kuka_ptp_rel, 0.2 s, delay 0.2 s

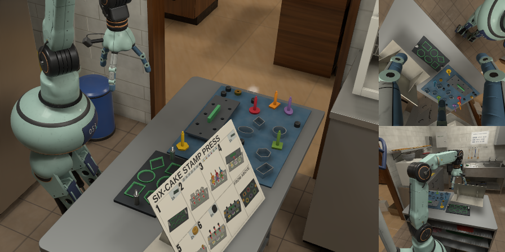R joints 43 3 82 4 90 -132, 324 -272 403, 0 0 -100, 0 100 0, 142, tips 0 -82 147, 71 41 147, -71 41 147. Torso joints 303. Base. Camera 784 -1516 1211, -15 78 -61, 98 21 2

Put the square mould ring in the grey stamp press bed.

PTP_REL {A1 0.11, A2 -0.04, A3 0.05, A4 0.04, A5 -0.01, A6 -0.11}
SET_base({forward 4.0, left 4.9, turn_left -0.34})
